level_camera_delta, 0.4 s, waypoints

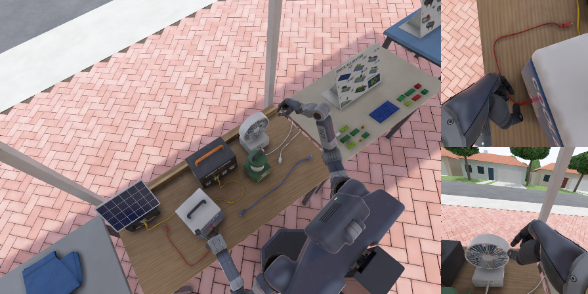R 182 1058 783, -59 81 5, -26 -25 93, 0, tips 15 35 125, 16 58 125, 6 43 74, -10 40 66, -22 39 60. L -205 1356 221, 13 74 66, 52 -62 59, 12, tips 17 -28 106, 17 -66 108, 6 -44 74, -10 -40 66, -21 -39 60. Base. Camera 1426, -11 87 49, 99 13 0

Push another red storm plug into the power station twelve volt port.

R500500500500500500501t500500500i500500500m500500500r500500500l500500500 L385464432483521543503t500503500i500498500m500500500r500500499l499500500 B500500500
